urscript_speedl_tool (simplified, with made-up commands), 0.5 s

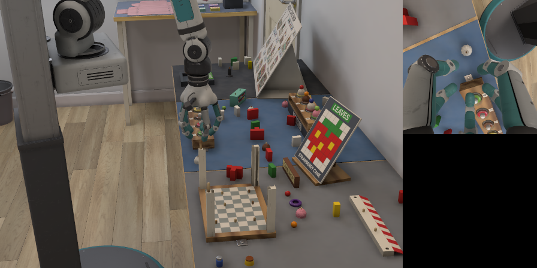R -22 673 1474, 0 100 0, -33 0 94, 54, tips 0 -42 146, 32 -10 147, 18 25 147, -18 25 147, -30 -10 147. Base. Camera 756, -1 42 91, 100 3 0

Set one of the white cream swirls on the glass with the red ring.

speedl(in_tool([0.020, -0.042, 0.017, 0.00, 0.00, 0.00]), a=5)
rq_move(202)
set_thumb([0.000, 0.018, -0.002])
set_index([-0.018, 0.004, -0.006])
set_middle([-0.008, -0.011, -0.006])
set_ring([0.009, -0.011, -0.006])
set_little([0.015, 0.003, -0.006])
set_base([0.000, 0.000, 0.000])
